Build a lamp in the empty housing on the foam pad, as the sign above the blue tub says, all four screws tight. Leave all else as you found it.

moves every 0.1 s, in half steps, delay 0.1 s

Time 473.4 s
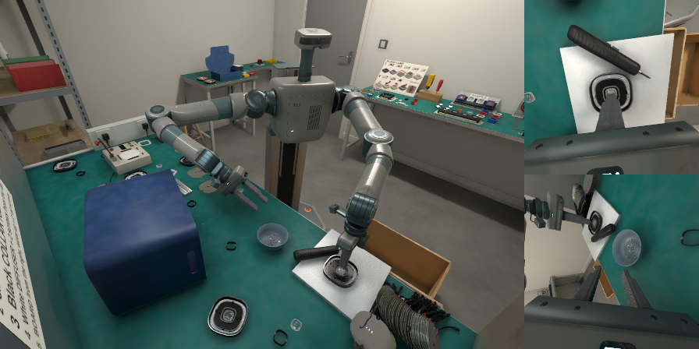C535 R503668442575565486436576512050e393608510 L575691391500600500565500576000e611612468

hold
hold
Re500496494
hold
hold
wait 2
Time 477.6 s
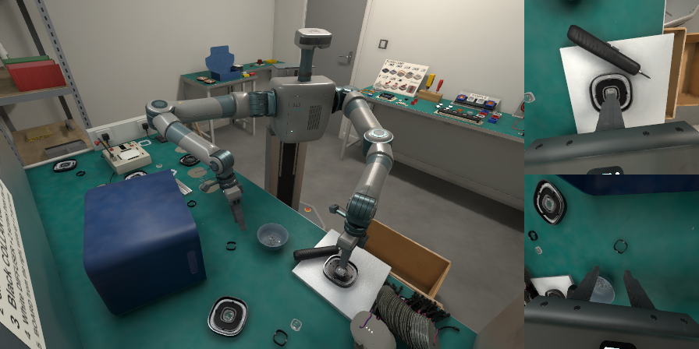C535 R482682425522596482465525590058e403596491 L575691391500600500565500576000e611611468

R455526473533562528500
R461532479527552524500
R470538484521540520500
R482540492513524512500
R492534497
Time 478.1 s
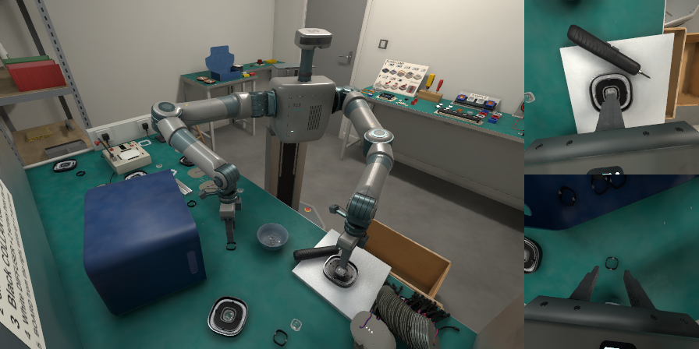C535 R474689420501600498499502600058e413593477 L575691391500600500565500576000e611611468

R498524501
hold
hold
R501498504
hold
hold
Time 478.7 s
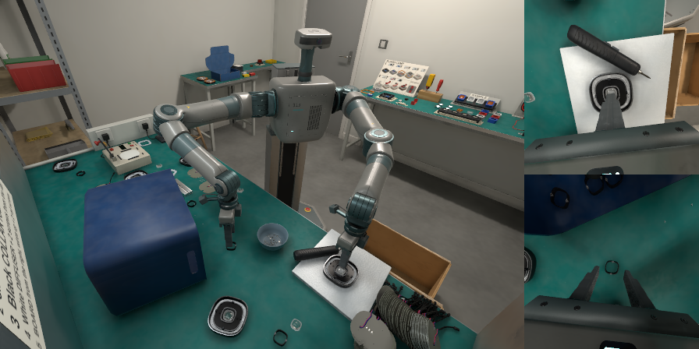C535 R473693420500600500502500600058e415594474 L575691391500600500565500576000e611611468

R503520503500502500500
R503542503
R503552503
R503546503
R501534504
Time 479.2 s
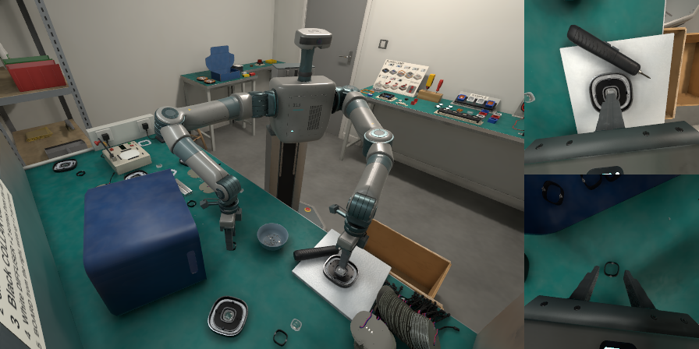C535 R474700420500600500503500600058e416596473 L575691391500600500565500576000e611611468

R501524504
R501514502
hold
R501500502
hold
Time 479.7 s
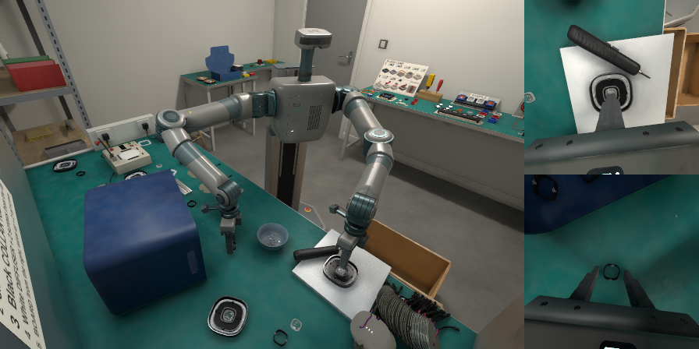C535 R474704420500600500503500600058e417598472 L575691391500600500565500576000e611611468

hold
R501496502498500501478
hold
hold
R501498504500500500497
hold
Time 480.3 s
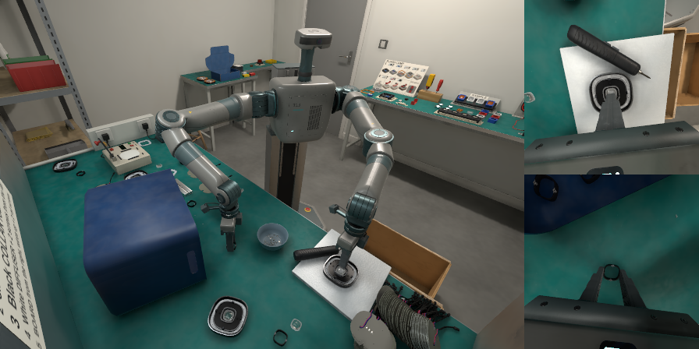C535 R474704420500600500503500600037e417598472 L575691391500600500565500576000e611611468

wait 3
R501480502 L506480509
R503460501 L514464514
R506430500 L540458531
R514410499 L568462552
R536416492500482500500 L594468572e653466523
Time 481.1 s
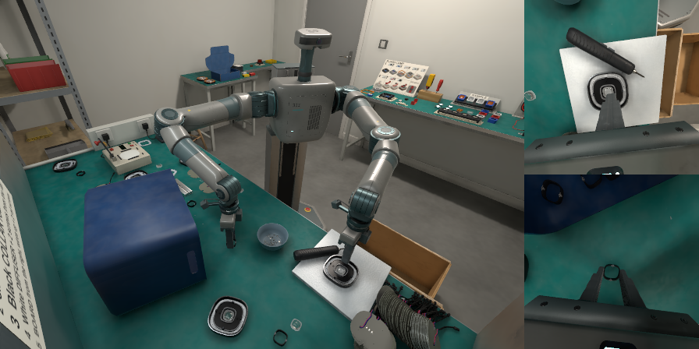C535 R474697420500600500503500600037e416597473 L578687393500600499565500576000e617608468

R563436485500456500500e540470465 L610470585e664464533
R588462478501434502500 L619470592e660464546
R603482472501424502500 L623472597
R613492470500422500500 L623470597
R617498470500420500500 L623470597
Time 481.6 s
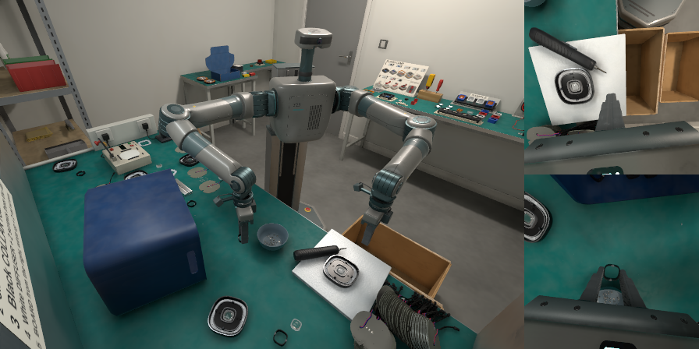C535 R488687416499600500469500595037e423591467 L600681410500600499565501576000e650600475

R619498470500420500500 L618470595e625478575
R619496470500418500500 L613472588e610476575
R619498470500418500500 L595478576
R618498468499420498500 L576482560
R618498468499420498500 L548488539
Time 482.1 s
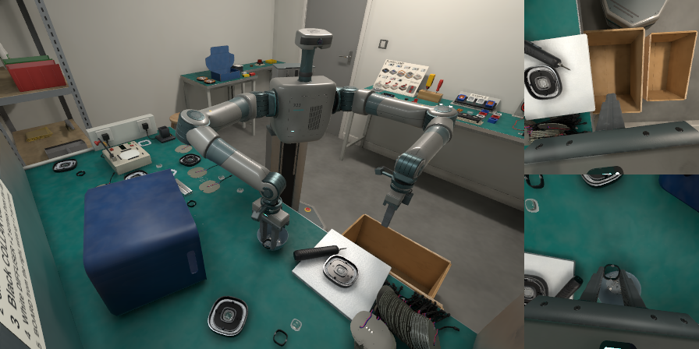C535 R512687409499600500422499563037e442591453 L623676426500600499565501576000e676595490

R619498470499420498500e611508454 L526492522
R619498470499418498500
R618498468499418498500
R617498468500418500500
R617498468498420501500
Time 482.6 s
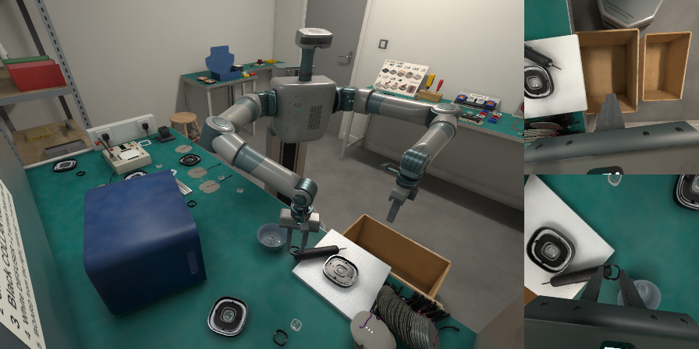C535 R536687402500600501401500511037e464593444 L627675430500600500565501576000e682594495

R617498470498420501500
R617498470499420498500
R617498468499418498500 L499498503
R617498468499420498500
R607500472497424499500
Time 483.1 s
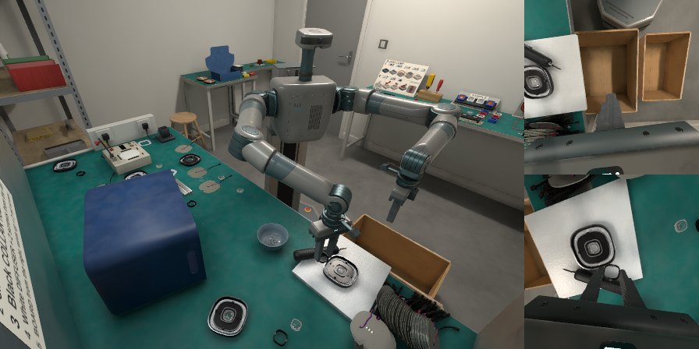C535 R560687395500600501410500456037e488597439 L627675430500600500565500576000e682594495

R594504477497432499500
R565514485498452501500
R538522491
R514522497
hold
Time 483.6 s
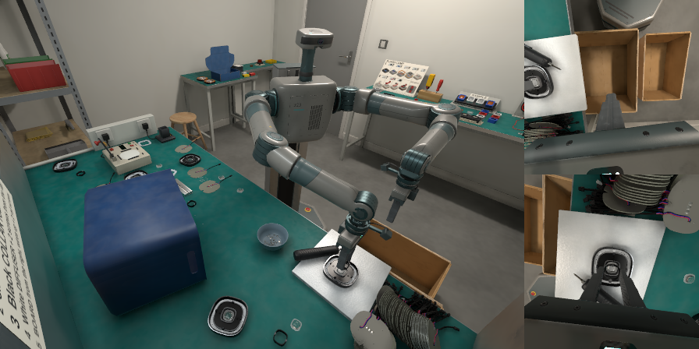C535 R575690391499600500432500426037e508603440 L628675430500600500565500576000e682594495

hold
R498498501499500498500
R499498503
hold
hold
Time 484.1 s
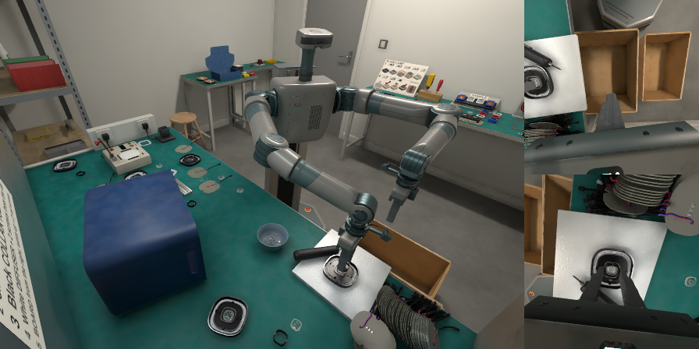C535 R576691391500600500433500426037e509604440 L627675430500600500565500576000e682594495

hold
R496498501 L496498500
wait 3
R497498503
hold
hold
R495512504
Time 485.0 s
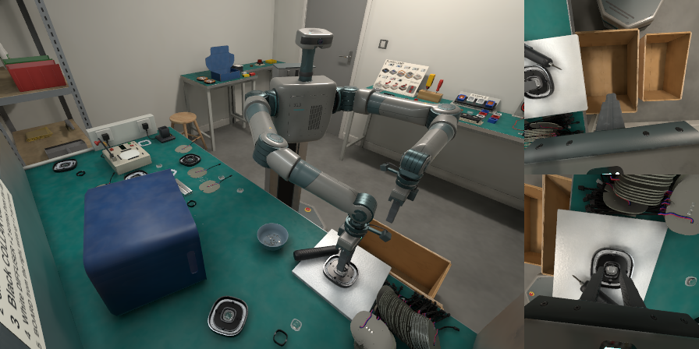C535 R575691391500600500433500426037e508604440 L627675430500600500565500576000e681594495

R493524505
R491532506
R495528504
R497522503
R499514503
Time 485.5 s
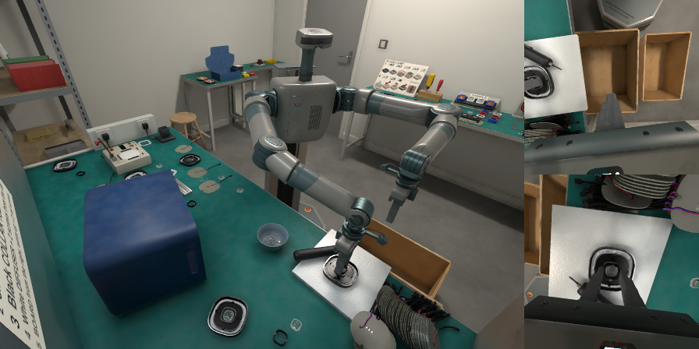C535 R574696391500600500433500426037e508606440 L627675430500600500565500576000e681594495

R499508503
hold
hold
hold
R499498503
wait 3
R499500503500500500507
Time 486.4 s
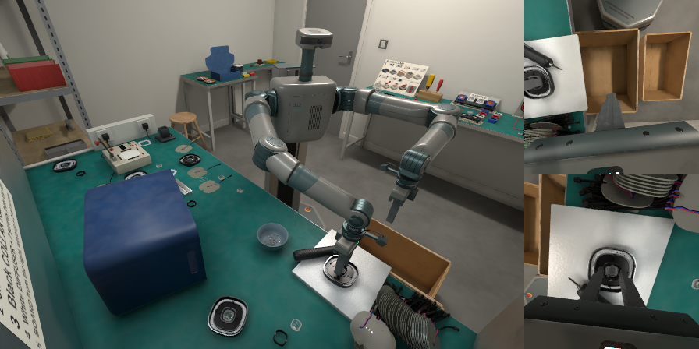C535 R575697391500600500433500426037e508607440 L627675430500600500565500576000e681594495

R499504503
hold
R497502503
hold
hold
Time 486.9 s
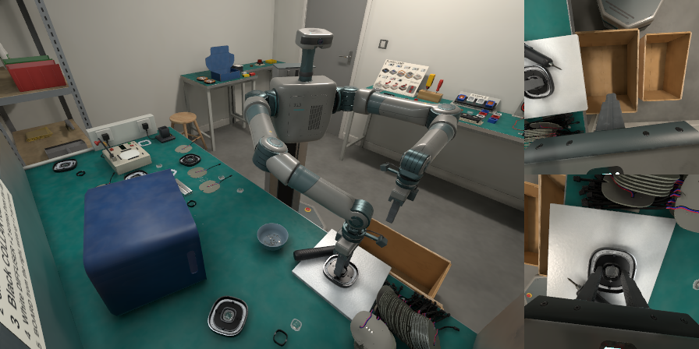C535 R575698391500600500433500426044e508608440 L627675430500600500565500576000e681594495

R498490501
R498468501
R499454503
R499460503
hold
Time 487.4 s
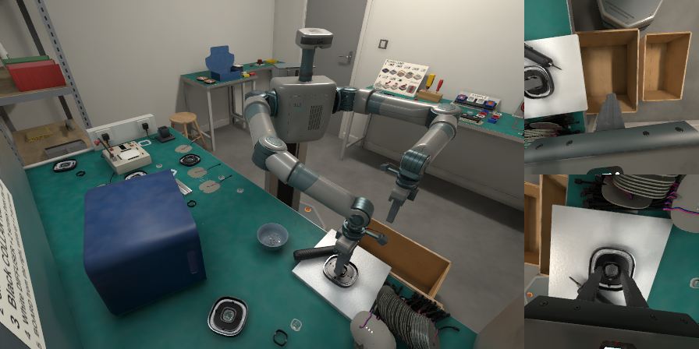C535 R575695391500600500433500426044e507606440 L627675430500600500565500576000e681594495

hold
hold
hold
R498510501505500507500
R498520501509500512500
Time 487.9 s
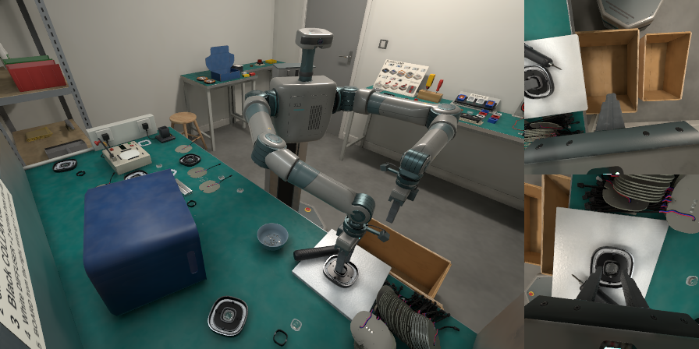C535 R574692391500600500433500426044e507604440 L627675430500600500565500576000e681594495

R499528503511500511500
R499524503
hold
hold
R497500503
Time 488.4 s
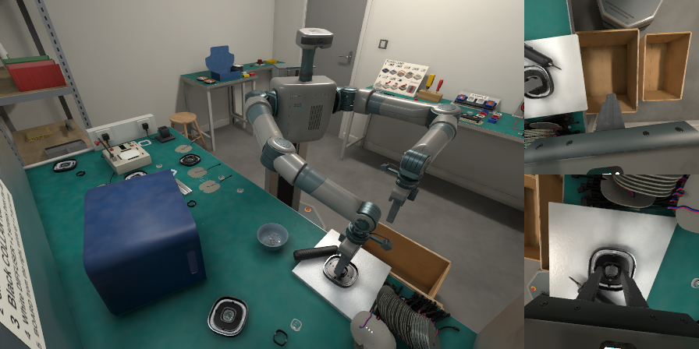C535 R575697391495600506433500426044e515609441 L627675430500600500565500576000e681594495

hold
hold
R499498503500500500491
hold
hold
hold
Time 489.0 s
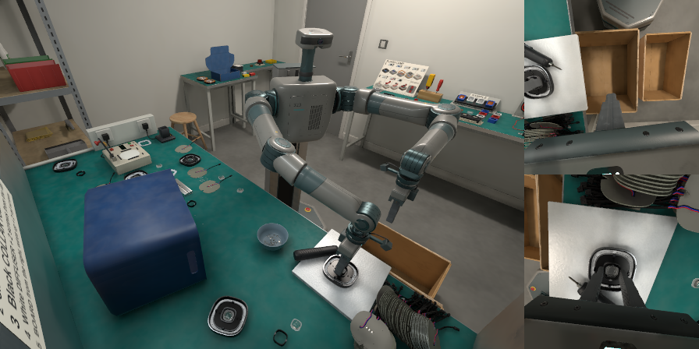C535 R575697391494600506433500426037e515609441 L627675430500600500565500576000e681594495

hold
hold
R498498501493500494500
R498498501490500487500
R496496501490500487500 L498498501
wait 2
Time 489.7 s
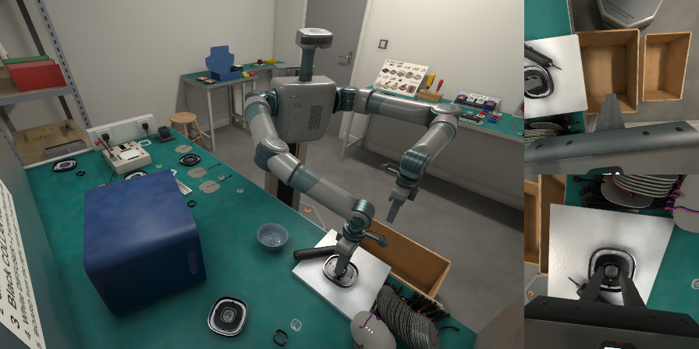C535 R574697391500600501433501426037e509608440 L627675430500600500565500576000e681594495

hold
hold
hold
R499500503
R499502503
R499504503 L499498503
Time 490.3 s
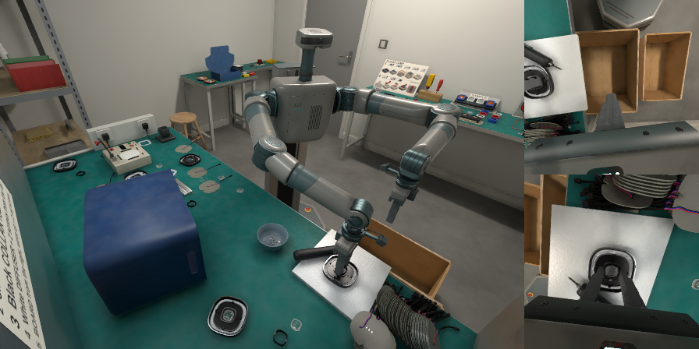C535 R574697391501600501433501426037e507607440 L627675430500600500565500576000e681594495

R499504503
hold
R499502503
hold
hold
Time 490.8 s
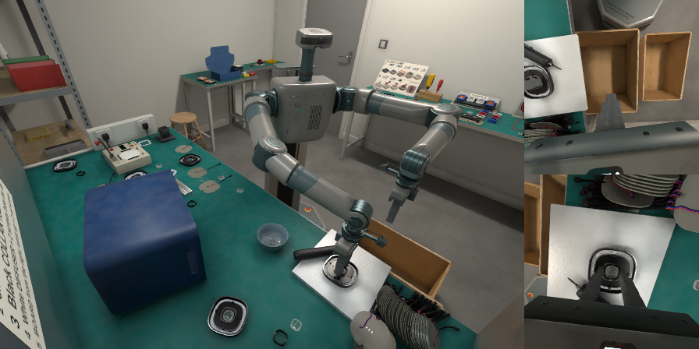C535 R575698391501600501433501426037e508608440 L627675430500600500565500576000e681594495

hold
R498500501500500500507
hold
hold
hold
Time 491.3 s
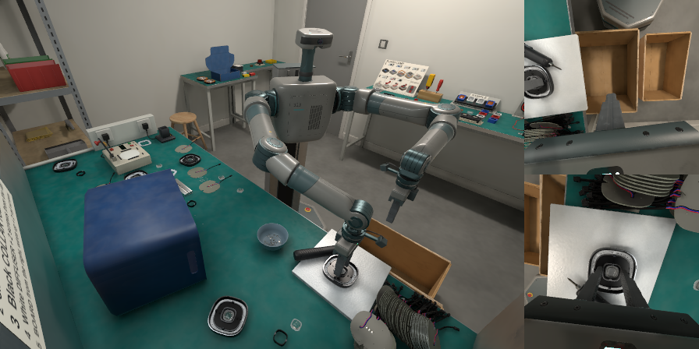C535 R575698391501600501433501426044e508608440 L627675430500600500565501576000e681594495

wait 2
R497486503
R497464503
R498454501
R499462503
hold
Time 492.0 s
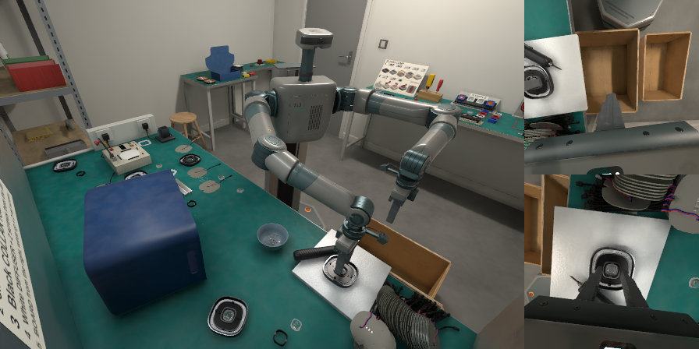C535 R575693391501600501433501426044e507606440 L627675430500600500565500576000e681594495

hold
hold
hold
R493478505500500500540
R480458510500504500540
R445444524500510500540
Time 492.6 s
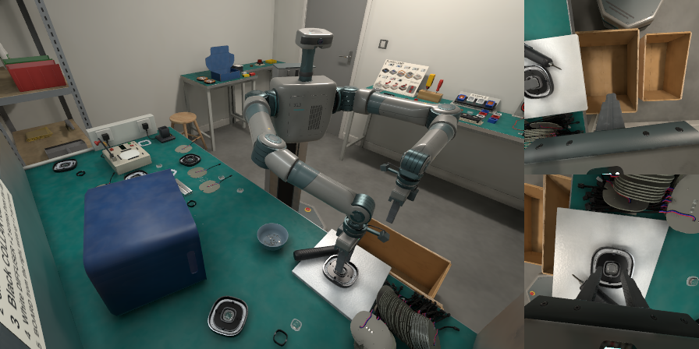C535 R574692391501600501433501426047e507604440 L627675430500600500565500576000e681594495

R404444541500518500530
R373446553500526500500
R356446560500530500500
R349446565500532500500e339452523
R348446567502532499500e344450535
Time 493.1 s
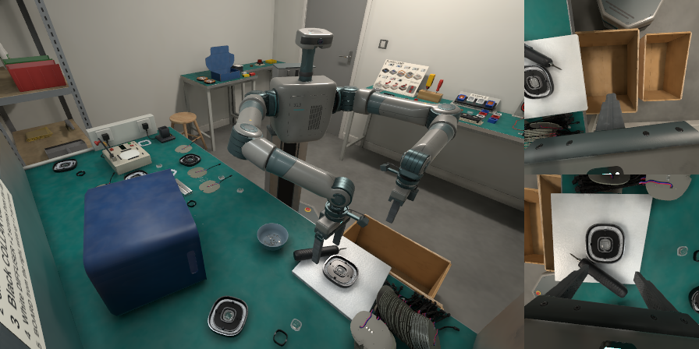C535 R557681398501600500424500435108e484595440 L627675430500600500565500576000e681594495

R348444567503532501500e349458543
R348446567503530501500e353468552
R348446567503530501500e355472562
R348446567503532501500
R348446567503532501500
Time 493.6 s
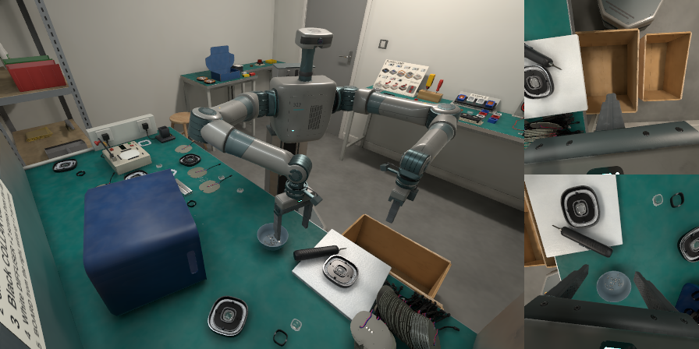C535 R526670411501600499412500453108e451586450 L627675430500600500565500576000e681594495

R349448569503532501500
R348452572503532501500
R350458577501532502500
R353468585501534502500e379516613
R356478592501534502500e385526621
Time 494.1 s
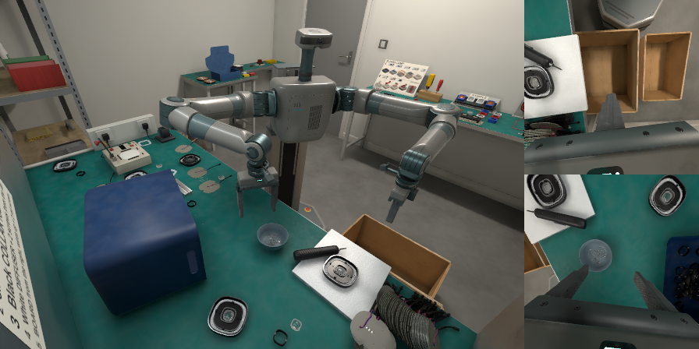C535 R496660425501600500404501474108e423584469 L627675430500600500565500576000e681594495

R358488598503536501500e390538630
R360494603503536501500
R361498605503536501500
R362498607501536502500
R364498606501536502500
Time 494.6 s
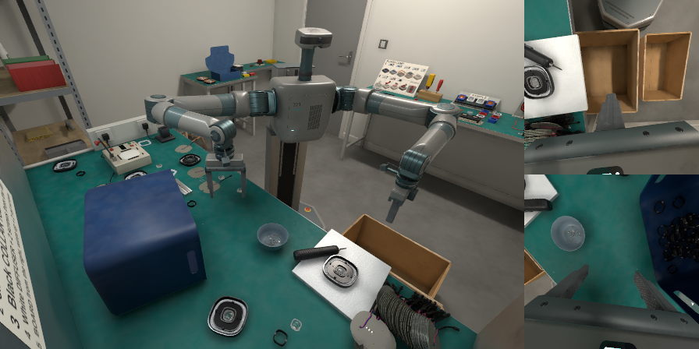C535 R467658444501600500400501498108e400593497 L627675430500600500565500576000e681594495

R364498606501536502500
R364500606503536501500e462594657
R364502608503536501500e475590659
R367506609503536501500e484564664
R369514615503536501500e494526673
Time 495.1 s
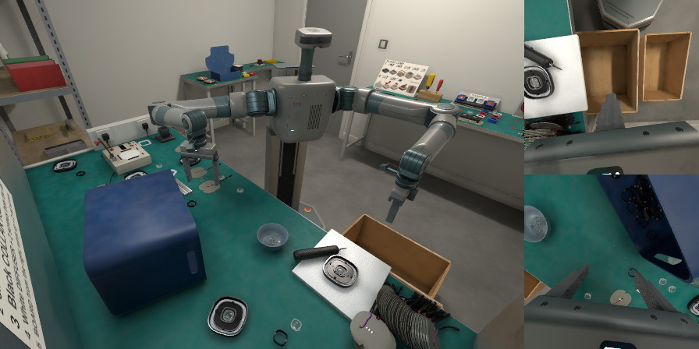C535 R440658465501600499403501523108e388611530 L627675430500600500565500576000e681594495

R374522621501536504500e502486687
R380528626501534504500e513450693
R387536627501534504500e525444686
R392542629501534504500
R397548630499534503500
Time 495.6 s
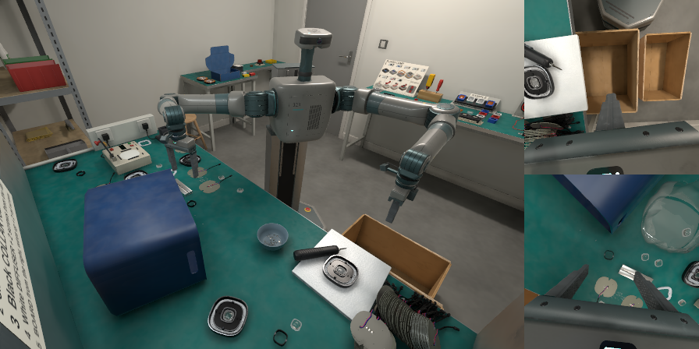C535 R415663488501600500411501546108e389611568 L627675430500600500565500576000e681594495

R399552631501534502500e557508652
R401554630501534502500e562518639
R404554631501534502500e564520623
R403554629501534502500e565520608
R407554628501532502500e563522593
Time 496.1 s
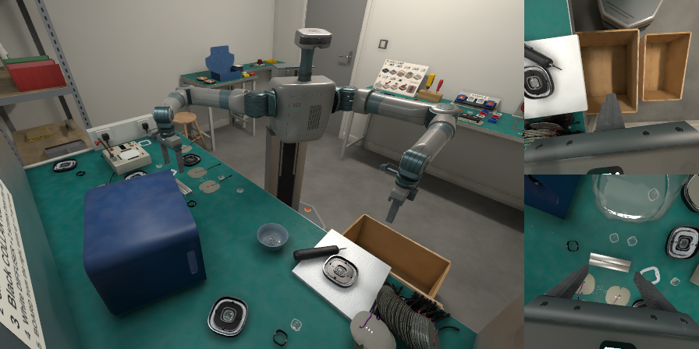C535 R395674514501600500424501565108e401611599 L627675430500600500565500576000e681595495

R420544607501526502500e550506571
R437536585501520502500e530442548 Le500500500
R451528567501516502500e513380523
R457522560501516502500e507354508
R458526558501516502500e503384497
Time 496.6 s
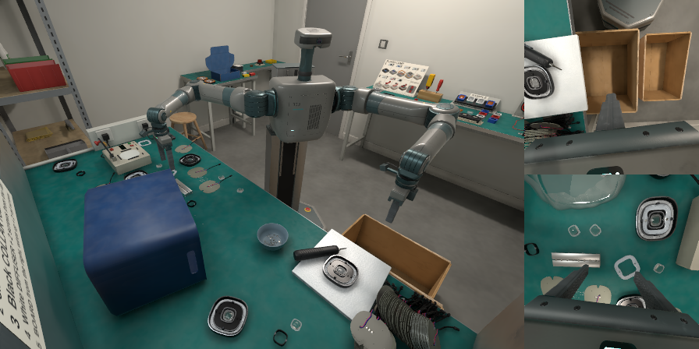C535 R379683535501600500437501578108e410606613 L627675430500600500565500576000e681594494

R460540555499514503500e502438495
R467550546498512501500e501470497
R480552530e492484486
R491540514e488482481
Re492482486
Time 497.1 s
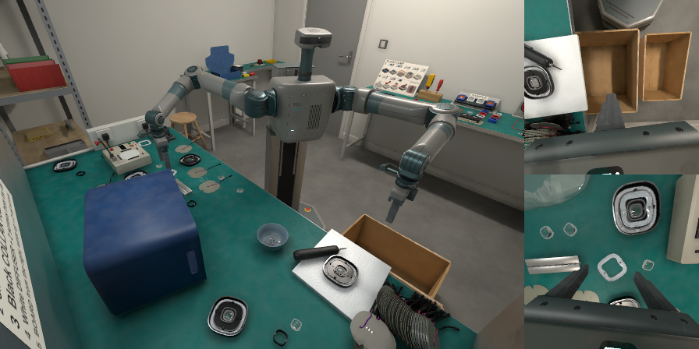C535 R372692544501600500445501584108e410591612 L627675430500600500565500576000e681594494

hold
hold
hold
hold
hold
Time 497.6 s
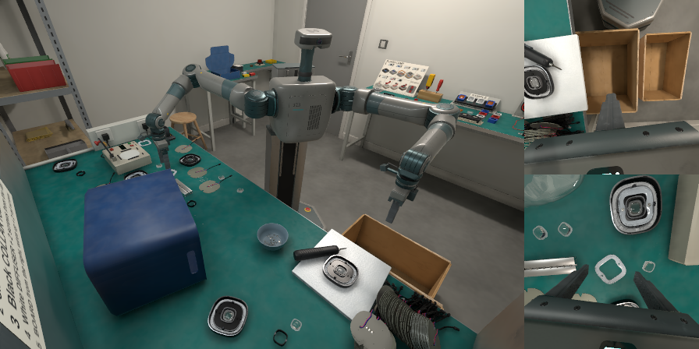C535 R371695545500600500445501584108e409589611 L627675430500600500565500576000e681595494

hold
R503498501
R504498500
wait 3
R506520504e494492490
R511540506501500502500e487484479
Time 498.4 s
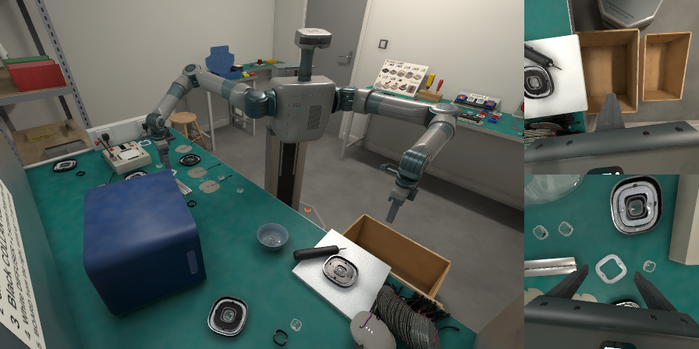C535 R372695545500600500445500584108e409589611 L627675430500600500565500576000e681595494

R512550508e480478467
R509546507e478476461
R506536504e482474466
R504524505500500500500e483484468
R503514503e490488480
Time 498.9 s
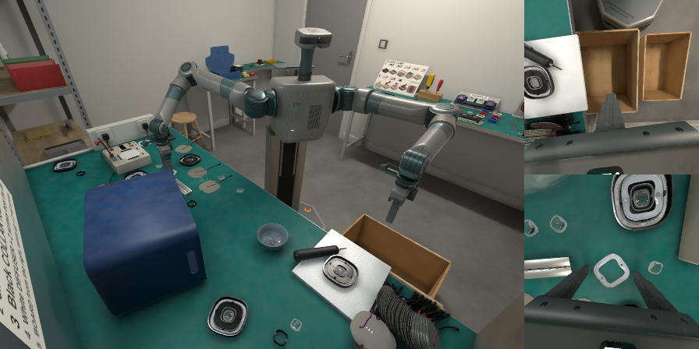C535 R373703545500600500445500584108e406585605 L627675430500600500565500576000e681594494

hold
hold
hold
hold
R501498502500500500477
hold
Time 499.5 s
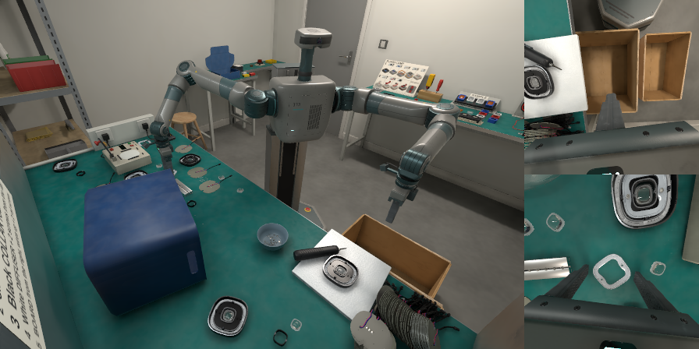C535 R374705545500600500445500584108e405583603 L627675430500600500565500576000e681594494

hold
hold
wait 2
R501486502500500500497e500486496
R501472502e503466492
R501452502e505446485
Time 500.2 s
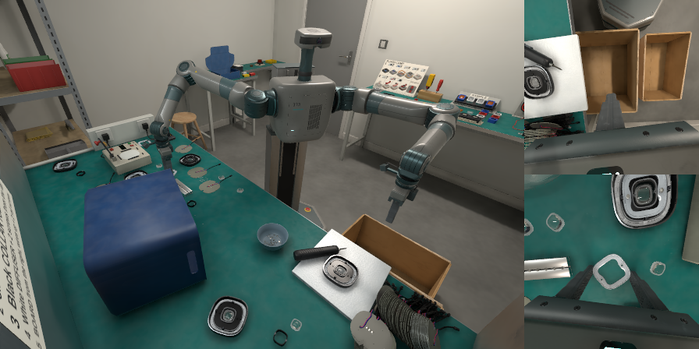C535 R374705545500600500445500584087e405583603 L627675430500600500565500576000e681594494

R503436501e508426477
R503416501e514398466
R501406502e523390465
R501424502e520418475
hold
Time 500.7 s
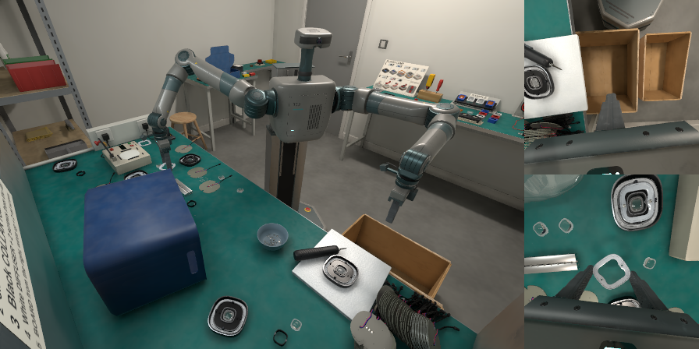C535 R373692546500600501445499584087e407567598 L627675430500600500565500576000e681594494

hold
hold
hold
hold
R503492501 L503496501
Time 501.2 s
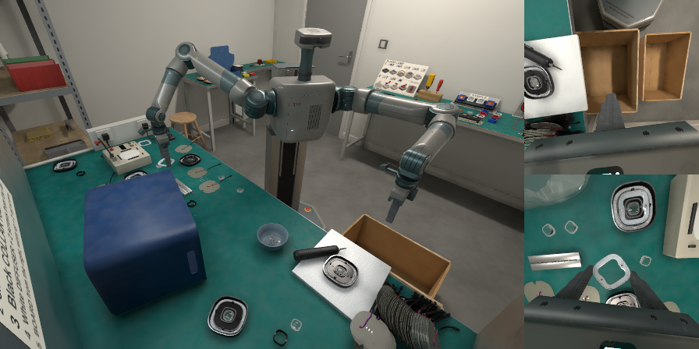C535 R373687545500600501445499584087e409561597 L627675430500600500565500576000e681594494

R501480502e500484500 L503482501e499486498
R501464502e500466500 L501464502e499468498
R501446504e502448499 L501444502e499450498
R501436504e503440501 L501436504e500442500
R501432502e503438501 L501432504e500440500
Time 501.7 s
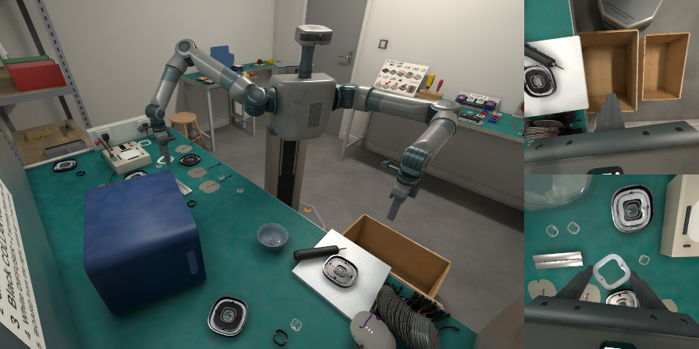C535 R373682545500600500445499584087e409557597 L627670430500600500565500576000e681590494

R501436502e500440500 L501438502e499442498
R501438502e499440498 L501438502e497442499
R501444502e499444496 L501444502e497444499
R501456502e494452496 L501456502e499452498
Re494470496 L501474502e499468498
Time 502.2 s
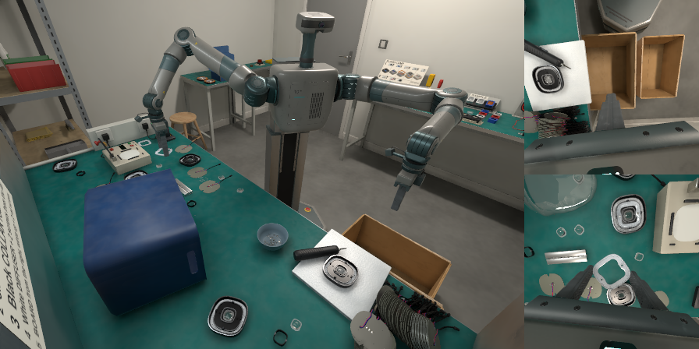C535 R373669545500600500445499584087e409545597 L627658430500600500565500576000e681578495

hold
hold
hold
hold
hold
R504496500500498500500
